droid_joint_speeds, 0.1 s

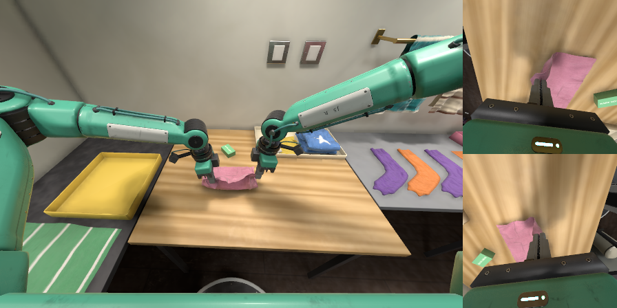R joints 127 24 -136 114 -59 48 154, 499 -98 889, -4 13 -99, -100 -1 4, 2. L joints 104 32 -111 114 99 -65 169, 497 73 864, -2 -15 -99, 100 2 -3, 2. Torso joints 538. Base. Head 0 43. Camera 138 0 1334, 73 0 -69, 0 -100 0

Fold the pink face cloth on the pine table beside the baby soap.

[-0.14, -0.01, 0.08, -0.33, 0.17, 0.26, -0.29, 0.95, -0.03, -0.04, 0.04, -0.22, 0.17, -0.12, -0.20, 0.99, -0.001, 0.000, 0.000, 0.00, 0.00, 0.00]
